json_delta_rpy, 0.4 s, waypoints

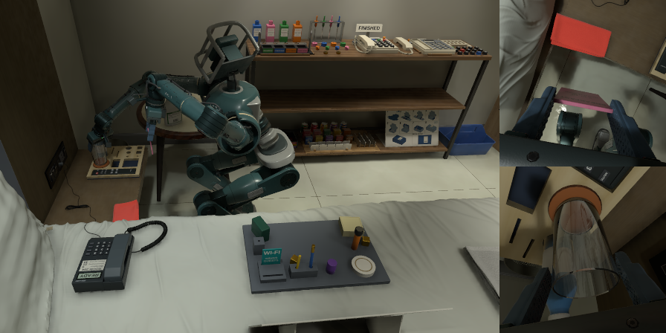R 649 -243 526, 30 -41 -86, 81 59 1, 72. L 388 170 809, 25 1 -97, 3 -100 0, 59. Base. Camera 371 1437 1547, -24 -77 -59, -96 27 4

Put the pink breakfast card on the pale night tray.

{"right": {"position": {"x": -12.5, "y": 4.4, "z": 50.8}, "rotation": {"roll": 1.0, "pitch": 1.2, "yaw": 9.4}}, "left": {"position": {"x": -0.1, "y": 0.1, "z": 0.1}, "grip": 0.52}, "base": {"forward": 0.0, "left": 0.1, "turn_left": 0.0}}
